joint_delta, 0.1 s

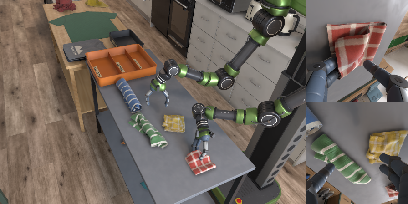R joints 13 19 95 2 -74 -166, 633 -324 131, 5 18 -98, -92 40 2, 88, tips 0 -53 146, 12 52 147, -12 52 146. L joints -42 26 55 -70 -111 -54, 559 37 37, 37 50 -79, -1 85 53, 24, tips 0 21 146, 12 -20 147, -12 -20 147. Torso joints 688. Base. Camera 1160 633 1083, -35 -67 -65, -91 42 5

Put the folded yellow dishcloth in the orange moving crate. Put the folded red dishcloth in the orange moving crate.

R500500500500500500501t500500500i500500500m500500500 L502495512497500493508t500505500i500494500m500495500 B500500500
